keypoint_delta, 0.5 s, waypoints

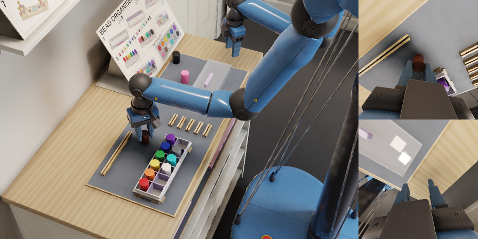R 195 1263 1572, 0 100 0, -37 0 93, 46. L -124 1292 1160, 0 100 0, 93 0 37, 29. Base. Camera 1344, -1 72 69, 100 1 0

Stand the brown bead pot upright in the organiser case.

R500500500 L503459490474500490528500512 B500500500
